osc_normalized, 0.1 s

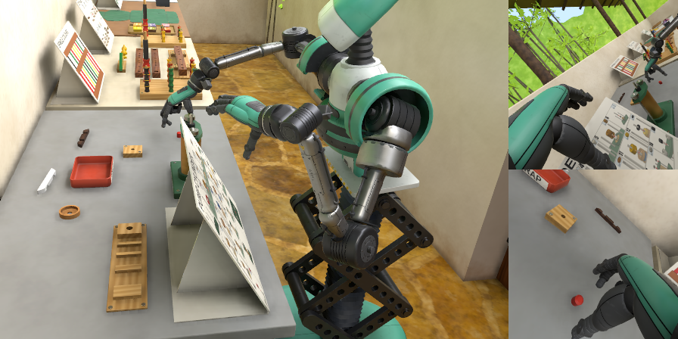R 491 -442 870, 0 -1 -100, 100 1 0, 78, tips 15 -5 125, 19 99 126, 5 77 123, -10 40 66, -21 39 60. L 410 206 1118, 31 -52 -80, -41 69 -60, 96, tips 15 12 123, 21 -106 124, 4 -106 125, -13 -107 122, -28 -104 102. Base. Camera 584 1169 1536, -20 -86 -46, -98 19 7

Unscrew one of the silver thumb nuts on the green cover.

[0.000, 0.000, 0.000, 0.000, 0.000, 0.000, -1.00, 0.000, 0.000, 0.000, 0.006, -0.001, -0.002, 0.002, 0.027, -0.002, 0.000, 0.000, 0.000, 0.000, 0.000, 0.000, 0.000, 0.000, 0.000, 0.000, 0.000, 0.000, -1.00, 0.000, 0.000, 0.000, 0.000, 0.000, 0.000, 0.000, 0.000, 0.000, 0.000, 0.000, 0.000, 0.000, 0.000, 0.000, 0.000, 0.000, 0.000]
